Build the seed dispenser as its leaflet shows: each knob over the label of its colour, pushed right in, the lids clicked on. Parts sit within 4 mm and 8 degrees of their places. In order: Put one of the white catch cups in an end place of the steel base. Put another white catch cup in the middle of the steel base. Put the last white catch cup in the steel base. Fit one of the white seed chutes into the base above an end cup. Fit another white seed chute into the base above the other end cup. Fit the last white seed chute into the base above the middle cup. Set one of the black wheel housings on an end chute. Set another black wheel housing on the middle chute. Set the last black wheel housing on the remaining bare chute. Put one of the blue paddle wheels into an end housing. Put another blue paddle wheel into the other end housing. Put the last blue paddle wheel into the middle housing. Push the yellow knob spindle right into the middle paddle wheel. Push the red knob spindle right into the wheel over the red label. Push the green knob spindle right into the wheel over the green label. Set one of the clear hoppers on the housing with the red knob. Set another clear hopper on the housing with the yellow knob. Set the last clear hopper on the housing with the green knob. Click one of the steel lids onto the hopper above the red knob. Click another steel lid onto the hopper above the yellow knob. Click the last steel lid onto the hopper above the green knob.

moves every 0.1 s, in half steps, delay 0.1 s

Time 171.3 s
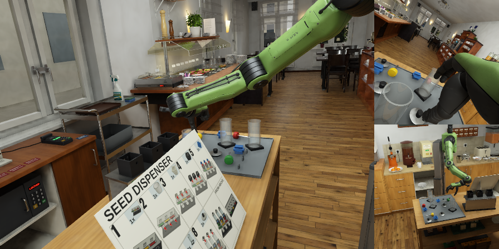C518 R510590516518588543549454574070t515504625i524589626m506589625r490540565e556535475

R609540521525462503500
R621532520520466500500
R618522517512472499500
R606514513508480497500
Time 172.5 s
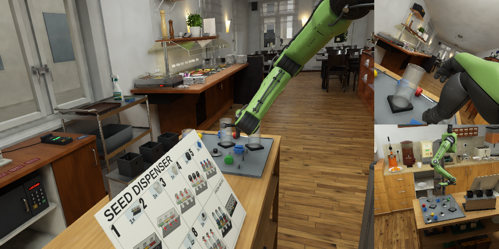C518 R549599524498578563522439576069t515504625i524589626m506589625r490540565e594532502

Rt500511500i500489500m500488500
Rt500510500i500488500m500488500
Rt500510500i500488500m500488500
Rt500510500i500487500m500488500
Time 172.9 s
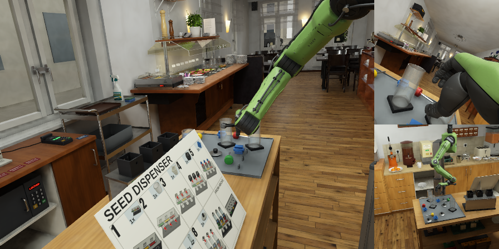C518 R549599524498578563522439576041t515517625i524574626m506573625r490540565e594532502

Rt500510500i500488500m500489500
Rt500511500i500494500m500494500
Rt500502499i500498499m500498499
Rt500507497i499495498m500495498r500500499
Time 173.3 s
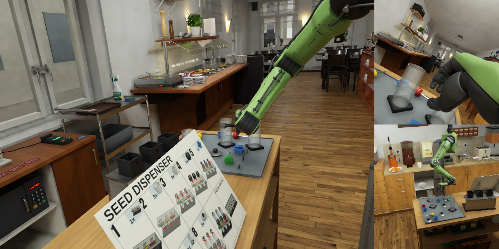C518 R549599524498578563522439576016t515530625i524561625m506561625r490540565e594532502

Rt500502500i500499500m500499500r500500501
Rt500508498i499497499m500497499r500500499
Rt501514497i499494499m499495498r500500497
Rt502518493i499491497m499492496r500500497
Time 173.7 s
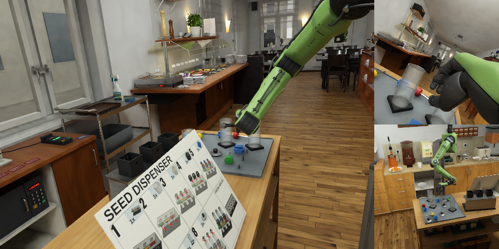C518 R549599524498578563522439576008t516535623i523558624m506558624r490540565e594532502

Rt501513495i499493498r500500497
Rt499490504i501506502m501506503r500500503
R500508500498502499500
R496528500494506499500
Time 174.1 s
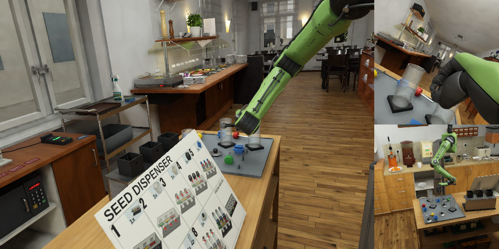C518 R549599524498578563522439576000t516541622i523557625m506556624r490540564e594532502

R495550498490512498500
R494566493486516496500
R495570491486516496500
R497558492488510497500
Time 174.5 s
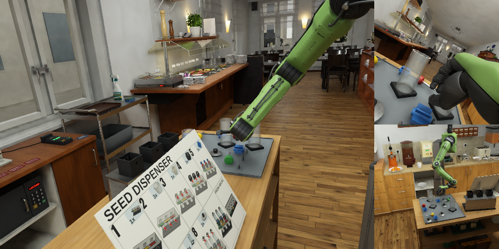C518 R548610523505582557528444578011t515534625i524560626m507560625r490540566e593539496

R501542494490506498500
R503530499494504499500
R504522506496502500500
R504518511
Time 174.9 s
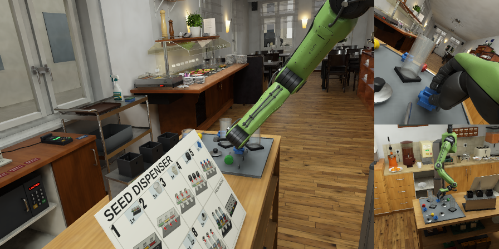C518 R549619523509586551531449580011t515534625i524560626m507560625r490540566e592545490

R503514508497500501500
hold
hold
Rt499498500
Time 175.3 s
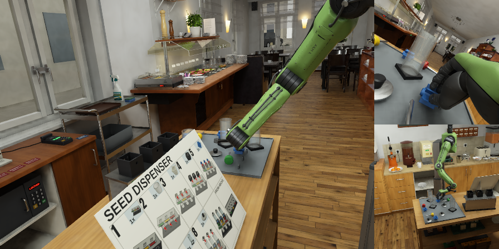C518 R549621524508586550531450581009t516536624i524560626m507560625r490540566e592545489

Rt499497500
Rt499503500i500494500m500495500
hold
Ri500494500m500495500
Rt500503501i500494500m500495500
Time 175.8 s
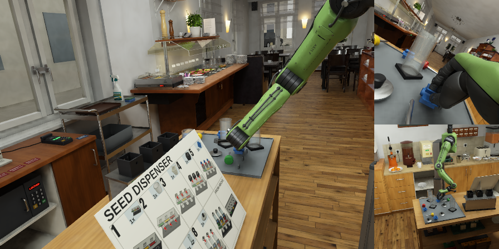C518 R549621524508586550531450581002t515538624i524555626m507555625r490540566e592545490

R500494500t500504501i500499500m500495500
R500482500504498500500t501503499i499497499m500498499
R500464500509496500500t501509496i498494497m499497497r500501498
R501440498513496500500t502515493i499495497m499495496r500500497
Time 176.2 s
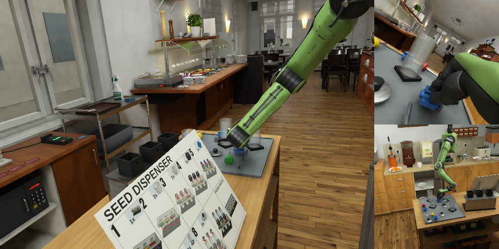C518 R549619524508585552530448580000t514537625i523551626m507554626r490540566e592545490

R500420500517490501500i499498498r500500497
R500406504519480507500t503517494i499496498m499492497r500500497
R502404505517472512500r500500497
R503412503513468515500r500500497
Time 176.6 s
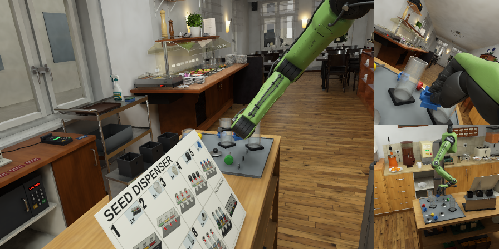C518 R549599524496578563522439576000t513538624i523549625m506553625r490540561e594532502

R497428497508468512500
R485444489504474511500r500501497
R468462483502482510500
R443476476499492513500
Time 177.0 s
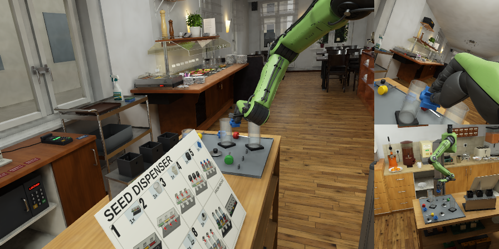C518 R546588523479574564513438577000t513538624i523549625m506553625r490541558e592520509

R419488470494502513500i500497499r500501498
R397494466490512513500
R385496463486518511500
R378492459482524510500
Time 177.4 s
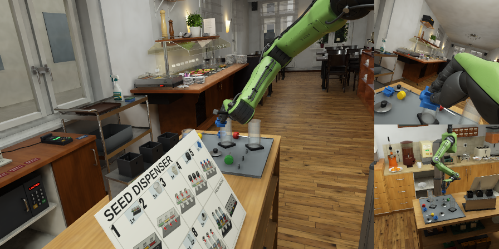C518 R528585517474575561521443579000t514538624i524549625m506553625r490542556e585523505

R380488458478526505500
R384484460473528501500
R393480460470530499500
R404476460465530495500
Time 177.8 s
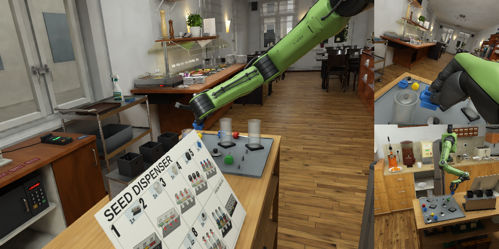C518 R501583508486586549542460582000t514538624i524550625m506553625r490542556e566535485

R414472456461528493500
R422464449456526491500
R432458442451524491500
R441452436451518491500
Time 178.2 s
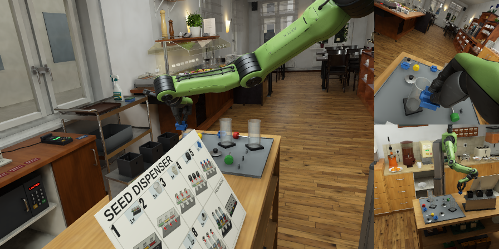C518 R487577498498596526554479581000t514538624i524550626m506553625r490542556e550532471

R450450431453510492500
R461452436459502494500t504517495i498496498r500501500
R471462447470498497500
R482482463488496503500
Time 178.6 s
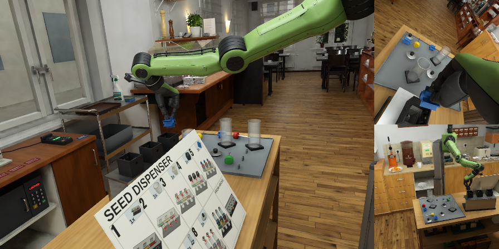C518 R478568484504600495559502581000t514538625i523550625m506553625r490543556e535517458

R489506475502494505500
R496524485512494508500
R502528492516494509500
R503520497512496508500
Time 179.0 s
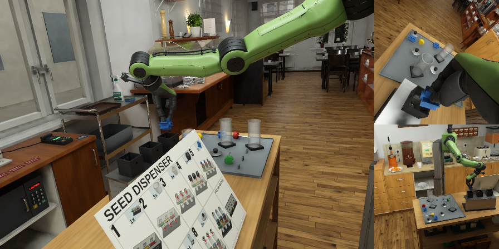C518 R476570479500600497556503583000t514538625i523550625m506553625r490543556e535518455

hold
hold
hold
R502504501503506503500
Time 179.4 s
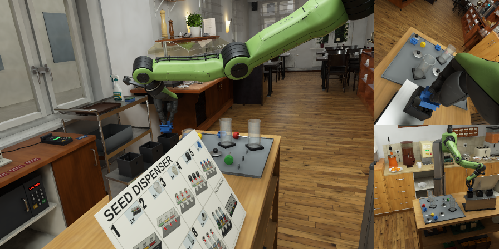C518 R476571479498600501554501584000t514538625i523550625m506553625r490543556e537522456

R504508500506514507500
R506512501508518510500
R506510501508516510500
R504510500507512508500
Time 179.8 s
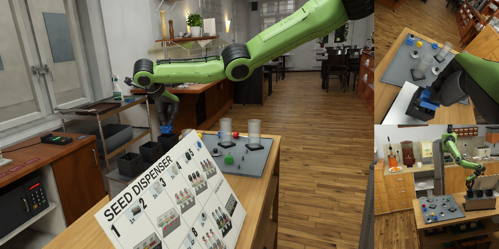C518 R477574480492599507563500578000t514538625i523550625m506553625r490543556e538523456

R504510500506508505500
R503514499t503517493
R501516498501500503500
R501512498
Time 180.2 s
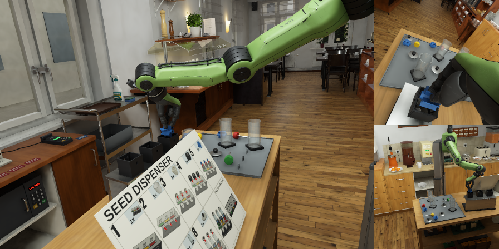C518 R477576480490599509566500575000t514538625i523550625m506553625r490543556e539525456

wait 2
R502498501500500500500
hold
R500502500
R500506500
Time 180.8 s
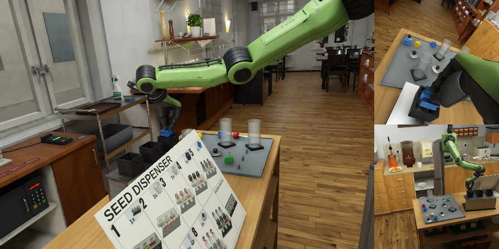C518 R477577480490599510566500575000t514538624i523550625m506553625r490543556e539525455

R500508500
R500510500
R500512500
R501514498499502502500
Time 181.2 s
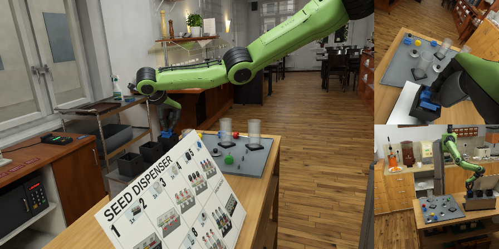C518 R477579480489599509565500576000t514538624i523550625m506553625r490543556e539525455

R500514500
R500514500
R502516501
R500516500
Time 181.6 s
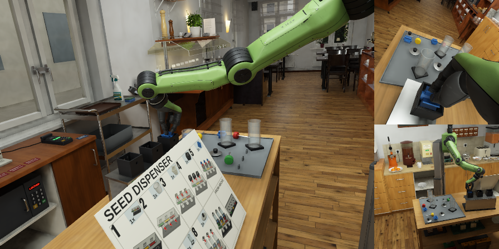C518 R477582480489599509566501575000t514538624i523550625m506553625r490543556e539526454

hold
R501502498
R501500498500500500500
hold
Rt502513495i500498499m500495497
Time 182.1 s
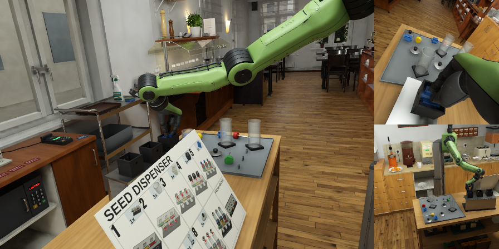C518 R477584480488599509566501575000t514538624i523550625m506553625r490543556e539526454

Rt501504499i500499500m500498499
Rt500499500i500501500m500501500
Rt500498500i500503501m500502500
Rt500497500i500505501m500504500
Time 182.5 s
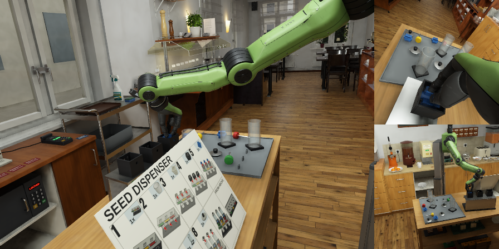C518 R477584480488599509566501575001t514536625i523550626m506554626r490543556e539526453

Rt500497500i500506501m500505500
Rt501497500i500511501r500498504
Rt501500500i501511501m500503500r500499505
Ri501507499r500499505
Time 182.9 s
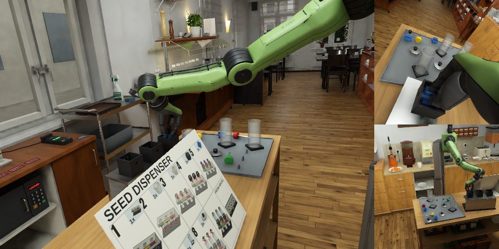C518 R477584480488599509566501575008t514534624i522556627m506558625r490542559e539526454

Rt501500500i501503498m501502500r500499506
Rt501500500i502505497
Ri501503499r500499504
R500498500i500501501
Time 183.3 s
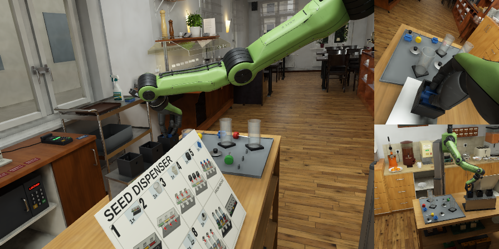C518 R477584480488599509566501575010t515534624i524560625m506559625r490541565e539526454

R500486500i500499501
R499472502501500498500m500501501
R499456502498502495500
R498448505494504493500m500499500
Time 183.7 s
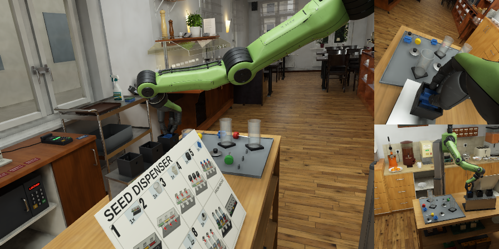C518 R477579480490599509566500575011t515534624i524560626m507560626r490540566e538524455

R498446519489504491500
R505450537486502487500
R512446565487500485500
R520442586487498485500
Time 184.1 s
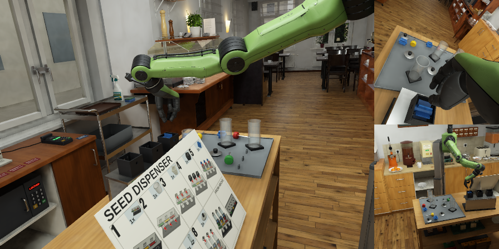C518 R478568487499600500568501574010t515534624i524560626m507559625r490540566e535515458

R528436601486498487500
R536432604485498489500
R538430603484498493500
R543428599482498496500
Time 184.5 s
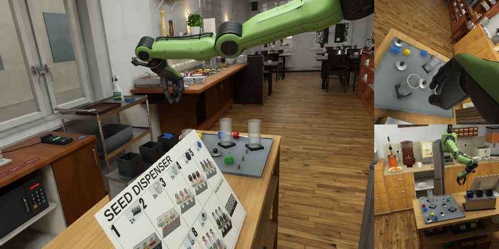C518 R484556506506599491567503574010t515534624i524560626m507559625r490540566e535506466

R547426599481498498500
R552424597481496502500
R555424596481496509500
R558426595479496512500e538442561
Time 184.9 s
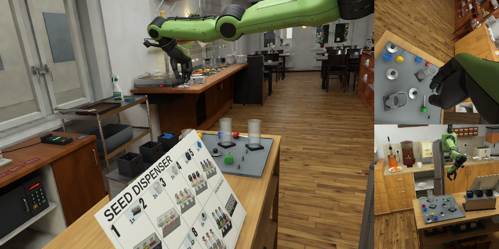C518 R494540525506597477565514574010t515534624i524560626m507559625r490540566e538493479

R560428594481494518500
R562430595483492523500
R566436592486490526500
R568434591488490530500
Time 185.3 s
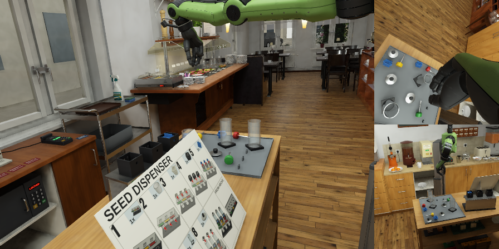C518 R507525545494593463558533574010t515534624i524560626m507559625r490540566e548481492

R570436592494488532500
R576438590498488532500
R575442585505488533500
R575444581510488531500
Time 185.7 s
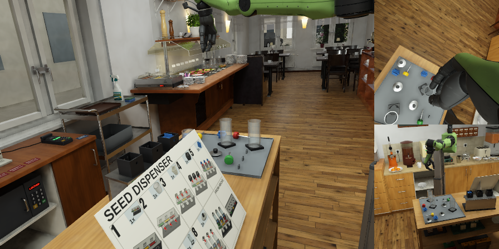C518 R521512563477588458543548577010t515534624i524560626m507559625r490540566e562476503

R570450574514490526500
R563456564517492521500
R549464551517494516500
R536474536514496513500
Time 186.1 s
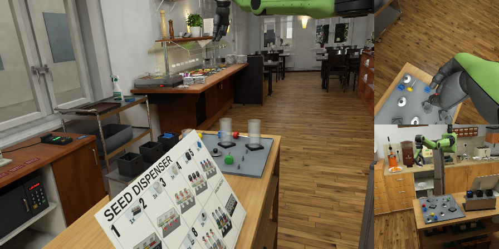C518 R536502579463587467527545585010t515534624i524560626m507559625r490540566e576477511

R519486520508498506500
hold
R498498499
hold
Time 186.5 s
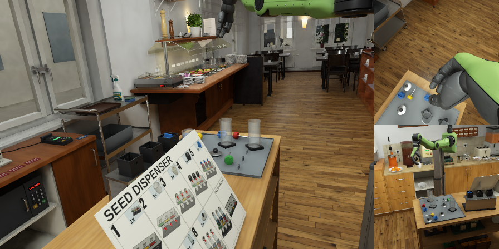C518 R539500582461587469525542587010t515534624i524560626m507559625r490540566e578477512

hold
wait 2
R501506498
R501512498e500514500
R500520500e500524500
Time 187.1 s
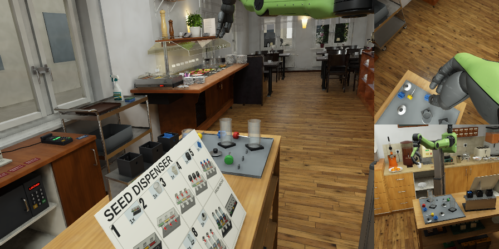C518 R539500582461587469525542587010t515534624i524560626m507559625r490540566e578477512

R500526500e500532500
R500532500e500534500
R501538498e500540500
R501544498e500544500
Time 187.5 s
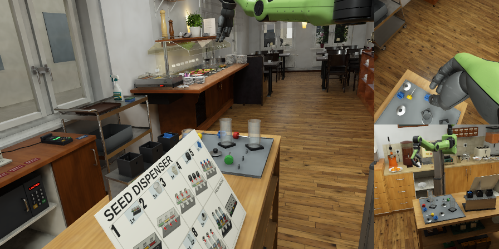C518 R538506582461587469525542587010t515534624i524560626m507559625r490540566e578483512

R501550498e500546500
R501556498e500548500
R501552498e500546500
R501548498e500546500
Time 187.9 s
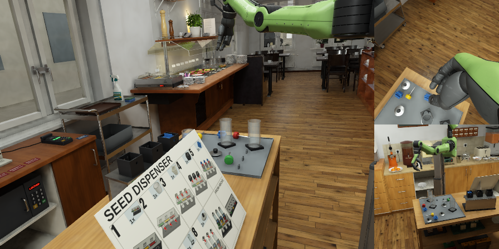C518 R538516582461587469525543587010t515534624i524560626m507559625r490540566e578492512

R501546498e500546500
R501548498e500546500
R501548498e500546500
R501548498e500546500
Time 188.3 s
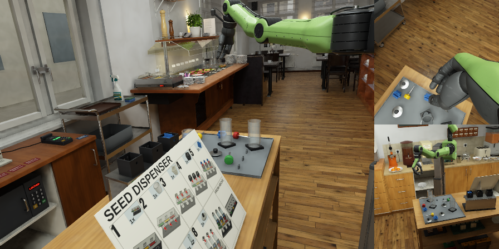C518 R538526582461587469525543587010t515534624i524560626m507559625r490540566e578502512

R501546498e500546500
R501546498e500546500
R502546496e500546500
R501548498e500546500
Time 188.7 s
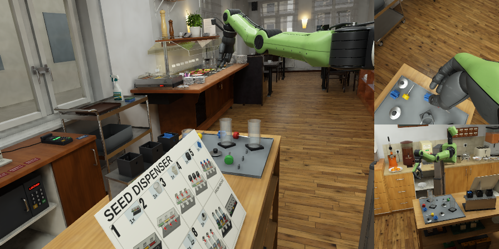C518 R538536582461587469525543587010t515534624i524560626m507559625r490540566e578512512

R501548498e500546500
R501548498e500546500
R501548498e500546500
R501546498e500546500
